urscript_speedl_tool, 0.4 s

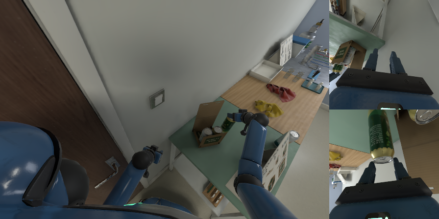R 454 679 526, -3 71 70, -100 0 -5, 51. L -42 732 300, 25 82 51, -90 0 43, 36. Base. Camera 918, 0 76 65, 100 0 0

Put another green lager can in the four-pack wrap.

speedl(in_tool([-0.034, 0.046, 0.037, -0.26, 0.00, -0.25]), a=5) # right
rq_move(142) # right
speedl(in_tool([0.000, 0.000, 0.000, 0.00, 0.00, 0.00]), a=5) # left
rq_move(158) # left
set_base([0.000, 0.000, 0.000])
